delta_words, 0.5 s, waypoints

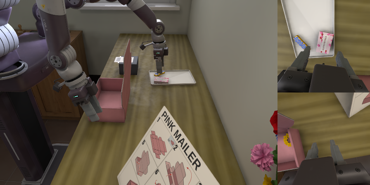R -153 453 527, 34 94 -8, -8 -5 -100, 36. L 117 510 980, 11 99 -2, -21 0 -98, 73. Base. Camera 1383, 0 57 82, 100 1 0

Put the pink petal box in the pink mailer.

R right 0 L right 5 down 31 near 2 tipaway 0 close 9 B500500500
